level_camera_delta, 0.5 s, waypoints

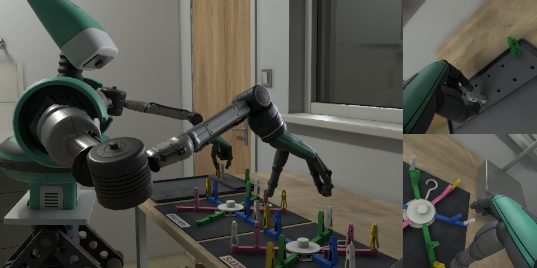R 200 254 996, 0 100 0, 99 0 14, 96, tips 15 -12 123, 21 106 124, 4 106 125, -13 107 122, -28 104 102. L 76 368 1852, 0 100 1, -95 1 -33, 13, tips 15 -27 124, 15 -67 126, 7 -43 74, -10 -40 66, -21 -39 59. Base. Camera 441, 0 13 99, 100 2 0

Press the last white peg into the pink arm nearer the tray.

R500500500 L500500500500500500491t500495500i501508500m500500500r500500500l500500500 B500500500
